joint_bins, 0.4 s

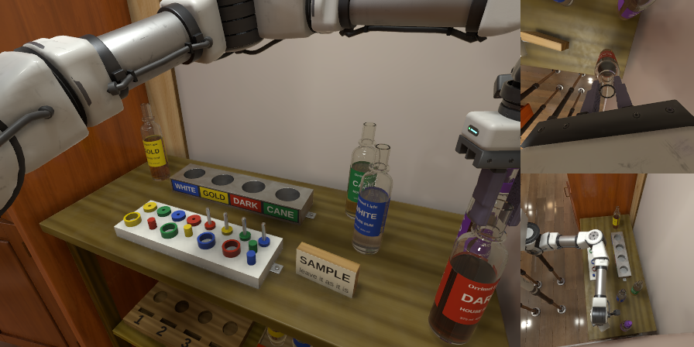R joints 7 104 91 93 76 88 59, 561 -437 231, 0 0 -100, 38 -92 0, 25. Torso joints 649. Base. Camera 176 -319 457, 78 40 -48, 44 -90 -4

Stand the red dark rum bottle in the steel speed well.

107 141 110 134 114 144 141 0 128 128 128 128
